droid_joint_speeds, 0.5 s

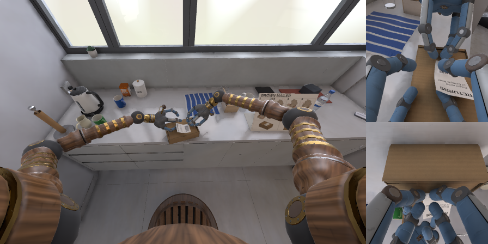R joints 40 74 -105 81 120 -59 -126, 686 -55 94, -20 65 -73, -83 29 48, 16, tips 0 -17 178, 19 1 179, 0 18 179, -18 -1 179. L joints 60 64 -110 102 106 -25 85, 683 47 118, 29 -83 -48, -50 -56 66, 60, tips 0 40 179, 39 0 179, 0 -40 179, -39 0 179. Torso joints 390. Base. Head 0 52. Camera 111 1 828, 62 0 -79, 0 -100 0

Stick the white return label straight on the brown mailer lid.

[0.00, 0.00, 0.00, 0.00, 0.00, 0.00, 0.00, 0.84, 0.000, 0.000, 0.000, 0.000, 0.000, 0.000, 0.000, 0.000, 0.000, 0.000, 0.000, 0.000, -0.01, 0.01, -0.01, 0.00, 0.01, -0.03, 0.03, 0.76, 0.000, -0.017, 0.003, -0.013, 0.000, 0.001, 0.000, 0.012, 0.001, 0.012, 0.000, 0.002, 0.000, 0.000, 0.000, 0.000, 0.00, 0.00]
